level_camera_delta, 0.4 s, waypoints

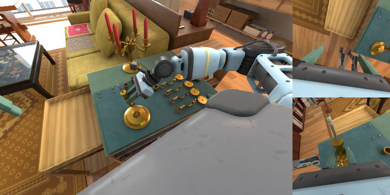R -84 397 286, -72 65 -24, -26 7 96, 26. L -370 229 95, 0 100 0, 85 0 53, 110. Base. Head -32 54. Camera 534, 0 81 59, 100 0 0

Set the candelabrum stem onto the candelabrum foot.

R526492475494450524490 L500500500500500500500 B500500500
